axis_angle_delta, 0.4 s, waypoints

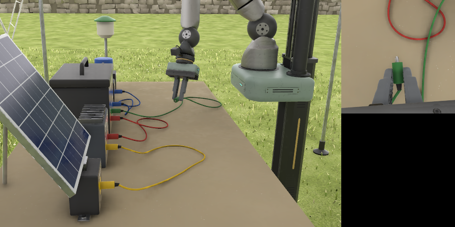R 396 204 854, 20 37 -91, 87 -49 0, 14. Base. Camera 558 1557 1230, -10 -95 -31, -100 9 2

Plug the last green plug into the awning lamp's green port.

position: 9.2 -11.1 1.3; rotation: -0.02 0.00 -1.00 18.4; gripper: 0.0
base: 0.0 0.0 0.0
